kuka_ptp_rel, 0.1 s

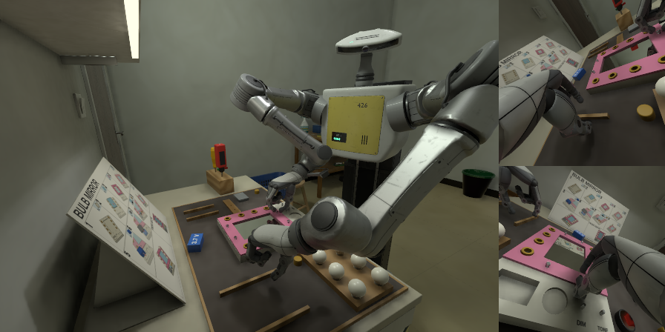R joints 102 21 -112 124 -136 97 -22, 497 -47 44, 34 2 -94, 88 -36 31, 1, tips 18 38 123, 18 65 124, 7 46 79, -11 44 71. L joints 95 46 -134 83 41 31 50, 714 120 49, 7 -25 -97, -27 93 -26, 27, tips 14 -21 134, 16 -81 135, 7 -47 80, -11 -43 71. Torso joints 686. Base. Camera 1000 444 426, -59 -75 -29, -77 63 -5

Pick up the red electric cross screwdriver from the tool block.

R: PTP_REL {A1 0.50, A2 0.37, A3 0.32, A4 0.36, A5 0.45, A6 -0.04, A7 -0.19}
R: GRIP(1.3)
L: GRIP(27.1)
